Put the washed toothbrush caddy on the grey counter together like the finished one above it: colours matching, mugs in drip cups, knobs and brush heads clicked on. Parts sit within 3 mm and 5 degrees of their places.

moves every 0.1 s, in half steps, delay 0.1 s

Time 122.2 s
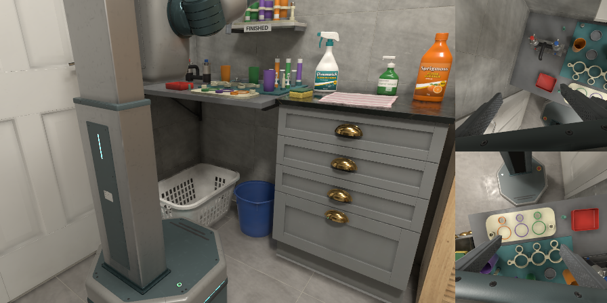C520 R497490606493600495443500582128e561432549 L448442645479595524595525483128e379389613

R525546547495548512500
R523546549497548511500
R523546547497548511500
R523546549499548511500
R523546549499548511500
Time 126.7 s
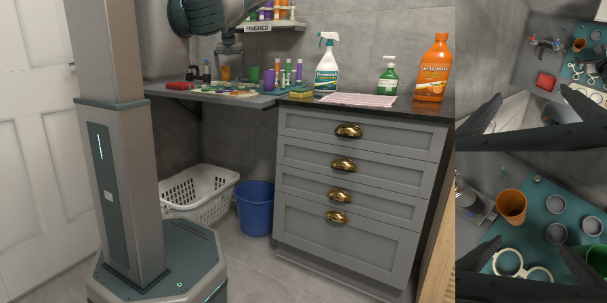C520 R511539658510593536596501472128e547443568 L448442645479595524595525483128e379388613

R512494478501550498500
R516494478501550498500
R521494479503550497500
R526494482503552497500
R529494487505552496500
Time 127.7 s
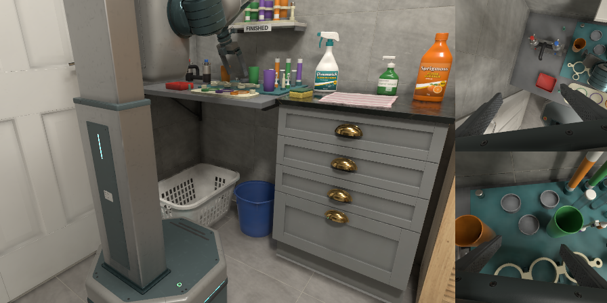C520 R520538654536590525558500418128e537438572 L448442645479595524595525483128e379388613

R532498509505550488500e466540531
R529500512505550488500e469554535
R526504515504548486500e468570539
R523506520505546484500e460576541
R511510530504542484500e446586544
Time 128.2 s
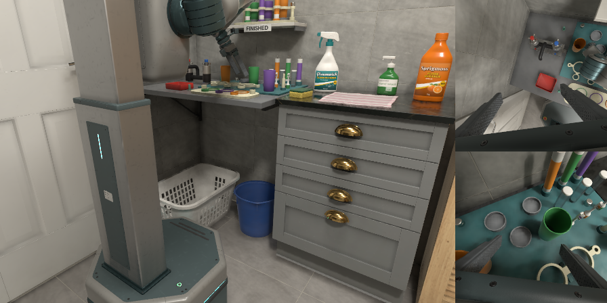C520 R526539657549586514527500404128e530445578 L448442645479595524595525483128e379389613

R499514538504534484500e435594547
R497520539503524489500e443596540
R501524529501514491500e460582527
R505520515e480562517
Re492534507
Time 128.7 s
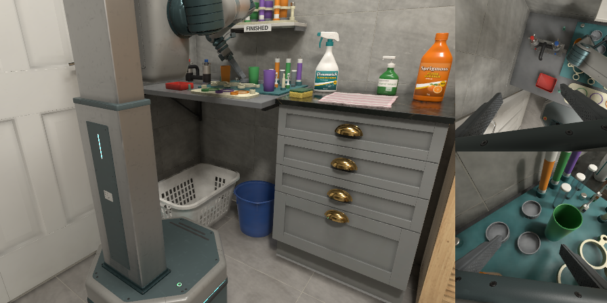C520 R527543664558581504507500400128e520461586 L448442645479595524595525483128e379389613

hold
hold
hold
hold
hold
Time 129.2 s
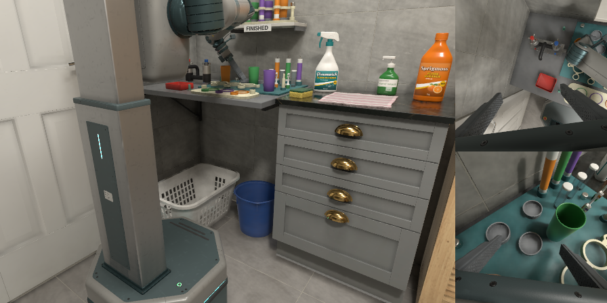C520 R527544665559581504507500400128e519465586 L448442645479595524595525483128e379388613

R501498498
R501498498500500500460
R501498498500500500460
R499498498500500500460
R499498498502500499474
hold
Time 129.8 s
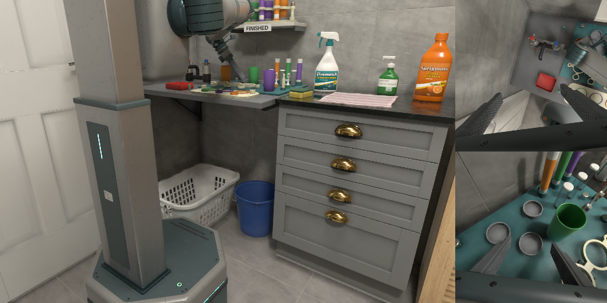C520 R527544665559581504507500400083e519465586 L448442645479595524595525483128e379388613

R501498496
R505504496
R511514496
R518524499
R523528499
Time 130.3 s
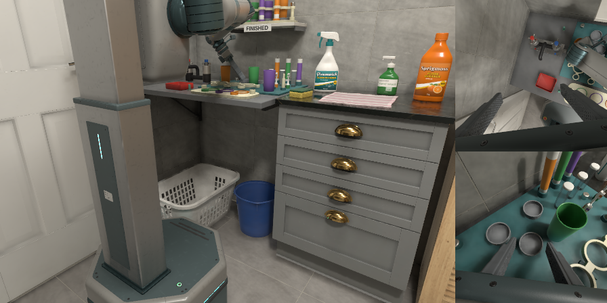C520 R528545665559581505507500400066e520466586 L448442645479595524595525483128e380388613

R520524498
R512514498501500502500
hold
hold
R501498496500500500500
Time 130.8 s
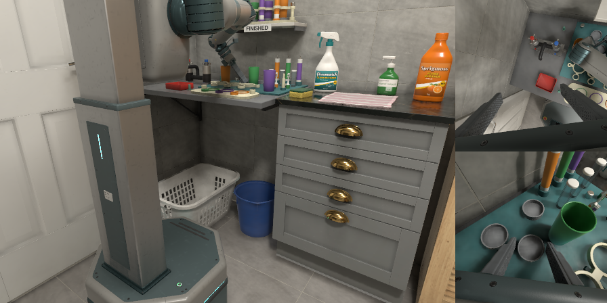C520 R531549665558581505507500400066e521468586 L448442645479595524595525483128e379388613

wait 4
R501496496
R500494494
hold
hold
hold
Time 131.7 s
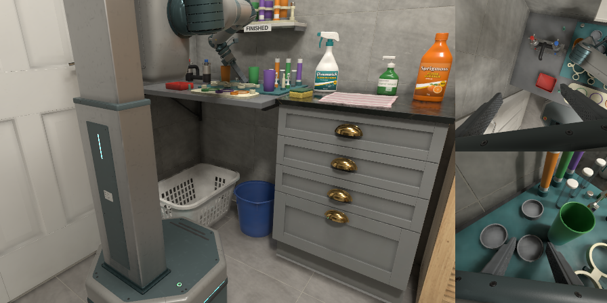C520 R531549665559581504507500400066e521468586 L448442645479595524595525483128e379389613

R501498498500500500489
hold
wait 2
R499496496
R499484496
R496468493
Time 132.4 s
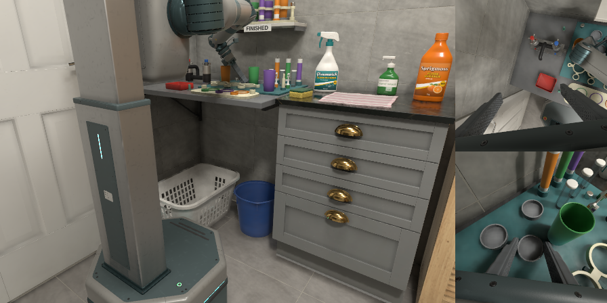C520 R531548665559581504507500400056e521468586 L448442645479595524595525483128e379389613

R484458482500498500500
R466454464500494500500 L501498496
R444458442500490500500
R431462419500486500500
R422470403498484501500
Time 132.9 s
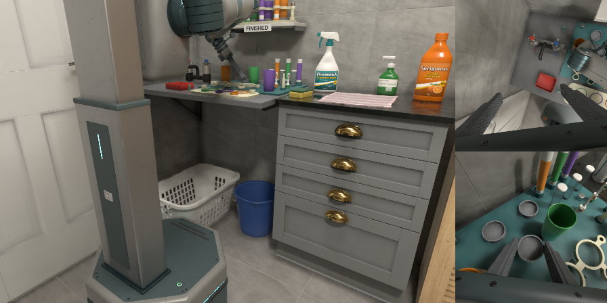C520 R525541660559581507511500401056e524461584 L448442645479595524595525483128e379389613

R419476393498482501500
R417484387498482501500e518446478
R419490385498482501500
R416494383498482501500
R418496383498482501500
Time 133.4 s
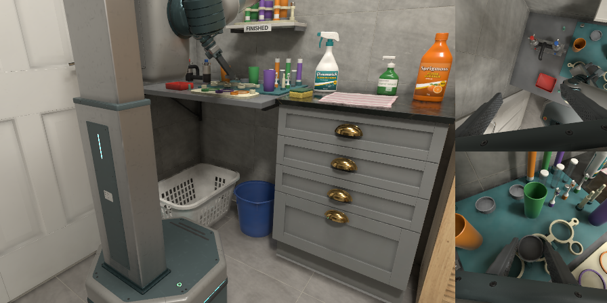C520 R508537637557581515525500403056e529447579 L448442645479595524595525483128e380389613

R418502383498482501500
R421510386498480501500
R427520397498482501500
R437526411498486501500e472504513
R455534434498490501500
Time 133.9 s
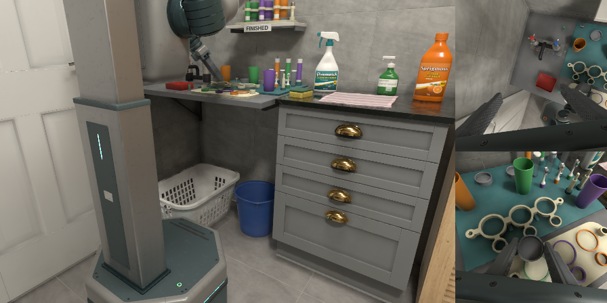C520 R493540616555581522537500407056e526444579 L448442645479595524595525483128e380389613

R473538458
R487530477
hold
hold
hold
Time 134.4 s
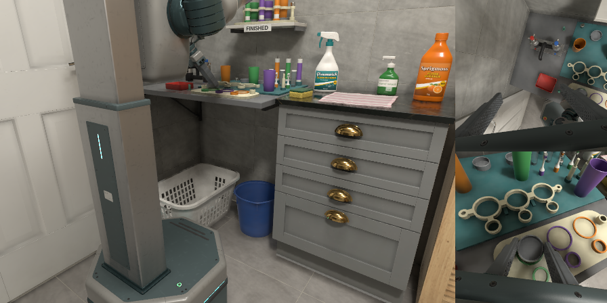C520 R489545611554581523539500408056e524447581 L449442645479595524595525483128e380389613

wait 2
R499502498
R500508500
R500512500502500501500
R501512498
R501512498
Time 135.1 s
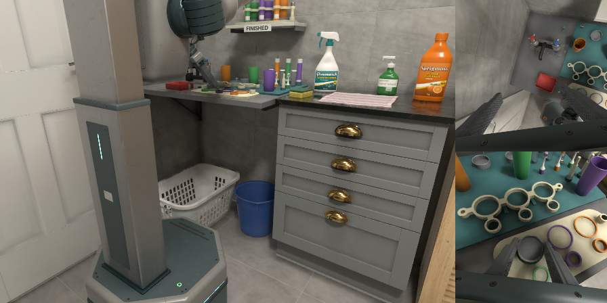C520 R489546611554581523539500408056e524448581 L448442645479595524595525483128e380389613

R501510498
R499508498500500500500
hold
hold
R499500496500500500515
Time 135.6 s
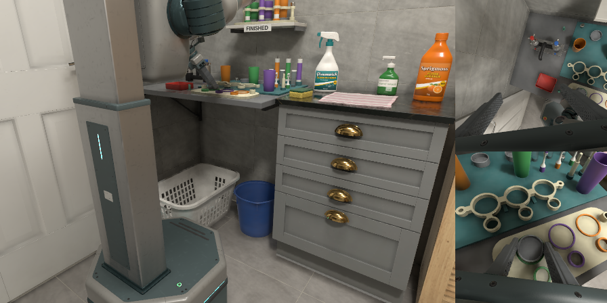C520 R489548611554581523539500408056e524449582 L448442645479595524595525483128e380389613

hold
hold
R501498498
R501494498
R501480498
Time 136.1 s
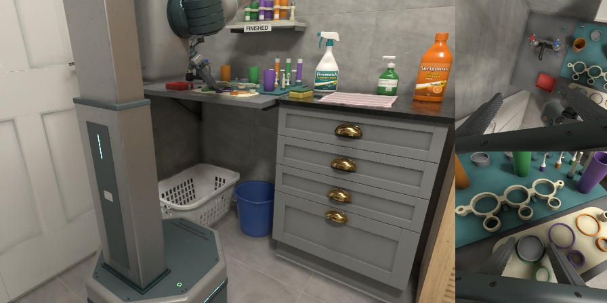C520 R489548611554581523539500408071e523449582 L448442645479595524595525483128e380389613

R502464499
R510456512500496500500
R521456527500492500500
R540462555500488500500
R556472579499482502500e547484475
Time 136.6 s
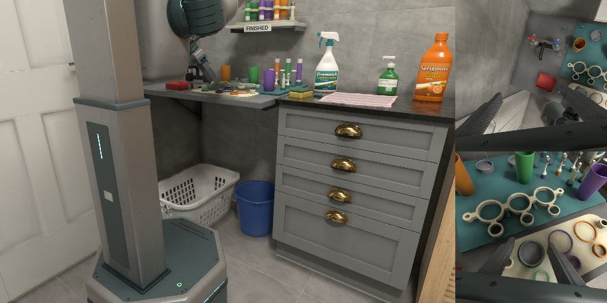C520 R491542614553581524541500409071e525446580 L448442645479595524595525483128e380389613

R568484600499478502500e553496475
R576494611501476502500e554506477
R579502614501474502500e550518480
R579506616501474502500e547526483
R580510618501474502500e542530487
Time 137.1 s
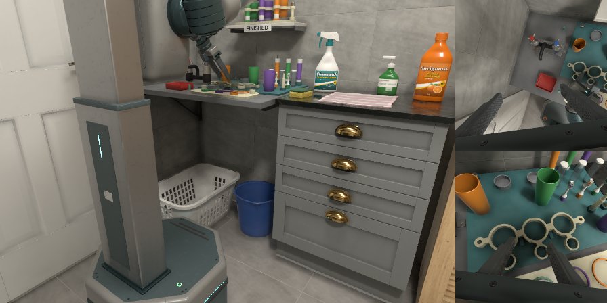C520 R506540637547582531555500417071e537445575 L448442645479595524595525483128e380389613

R578514618501474502500
R578516618501474502500
R578520616501474502500
R578518616499474502500
R576516613499474502500
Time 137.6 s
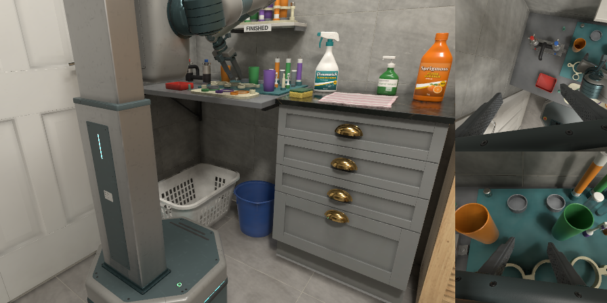C520 R521544660540583538569499428071e542453574 L448442645479595524595525483128e379389613

R570506604499476504500
R557496591499478504500e493536512
R534484577501480502500e484526515
R512476567501482502500
R498486555
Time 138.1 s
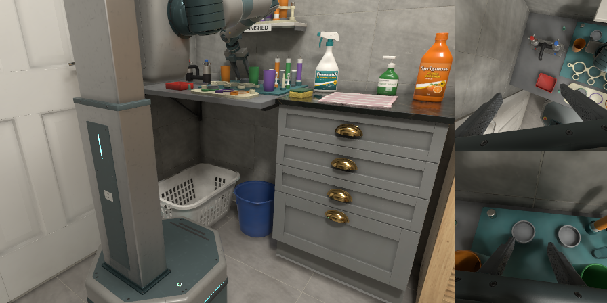C520 R531544677533585541578500437071e542459575 L449442645479595524595525483128e379389613

R498498540502492499500
R499506523
hold
hold
hold
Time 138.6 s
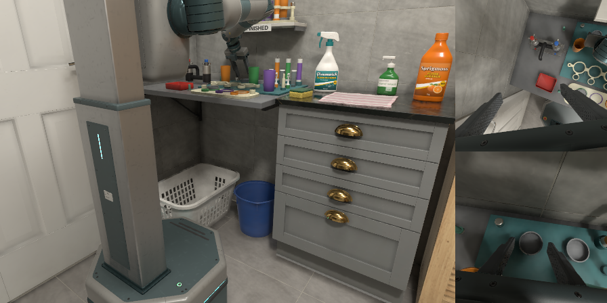C520 R531544684531585543581500441071e538463578 L448442645479595524595525483128e379388613

hold
hold
R503510503501500502506
R509520508
R512528513
R512528513
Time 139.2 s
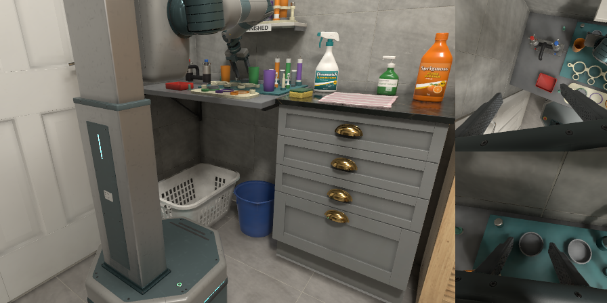C520 R531546686531585543581500441077e538465579 L448442645479595524595525483128e379388613

R509520510
R505510503
hold
hold
hold
R501498498500500500477
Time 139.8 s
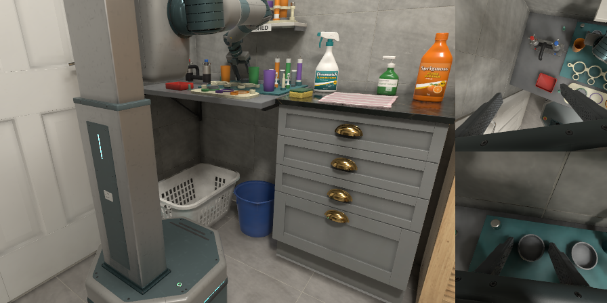C520 R532549687531585543581501441077e537468580 L448442645479595524595525483128e379388613

hold
hold
hold
R499490496
R499476496
R496468487
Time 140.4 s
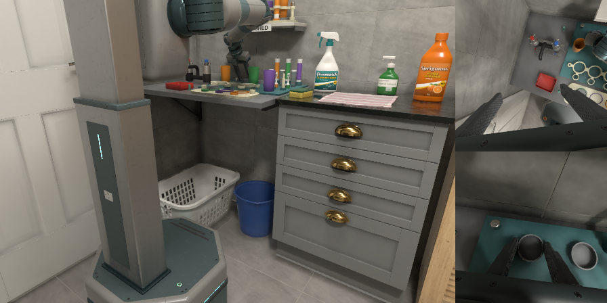C520 R532549687531585543581500441057e537468580 L448442645479595524595525483128e379388613

R493470471501504498500
R484480446501508498500
R476486422501512498500
R466488395502516499500
R457484375500520500500e530442470
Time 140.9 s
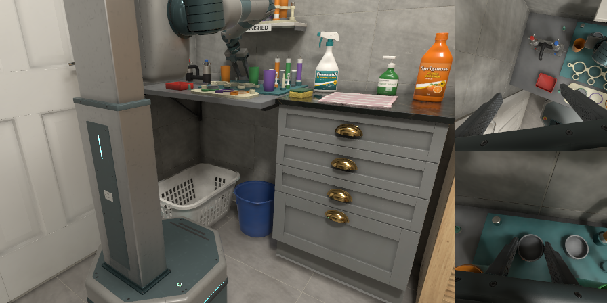C520 R530545681533584543579500439057e540462577 L448442645479595524595525483128e379388613

R453478362500524500500e526438469
R452472356498526501500e518438471
R453474353498526501500e516442472
R456476350496526501500e513450475
R459482347496526501500e511456476
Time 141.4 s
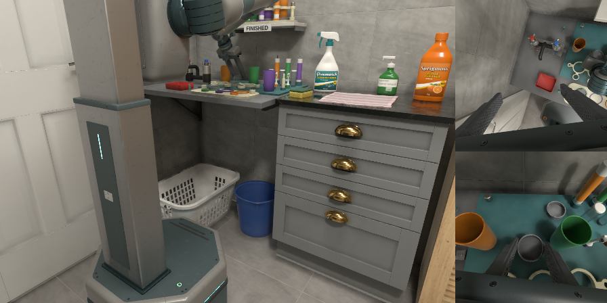C520 R521541656539584538569501428057e546450571 L448442645479595524595525483128e379389613

R461486345496528501500e507464481
R461490345498528501500e504468484
R461494345498528501500e499474490
R462500349498528501500e494480495
R463508352498526501500e490490503
